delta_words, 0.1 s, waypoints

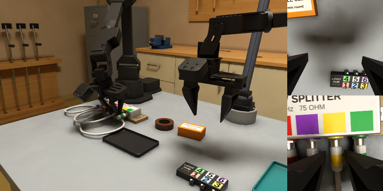R -95 286 729, 17 97 17, 72 0 -69, 23. L 155 207 518, -1 100 -2, 76 -1 -65, 66. Camera 315, 0 29 96, 100 0 0

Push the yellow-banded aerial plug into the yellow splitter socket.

R right 1 up 32 away 2 tipaway 1 L away 1 tipaway 0
